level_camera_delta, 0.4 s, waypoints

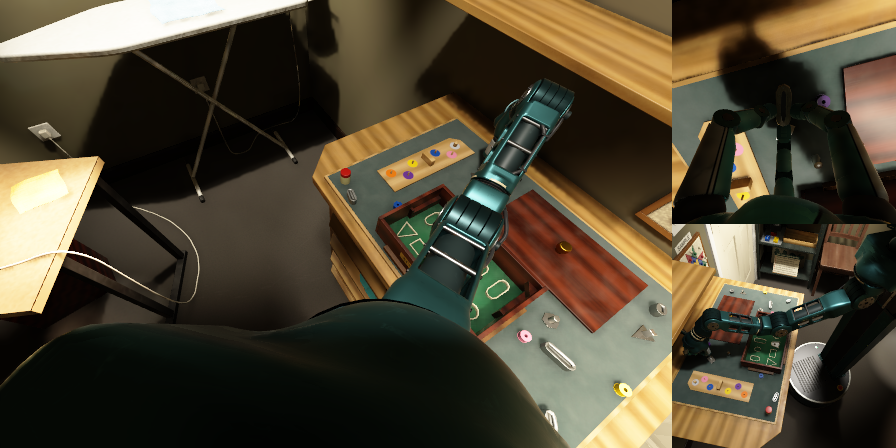R 425 522 509, 22 97 6, -22 11 -97, 18, tips 0 -18 152, 15 8 152, -14 8 152. Base. Camera 586, 0 86 52, 100 0 0

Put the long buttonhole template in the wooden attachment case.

R442462450498497507485t500507497i492494495m506496497 B500500500
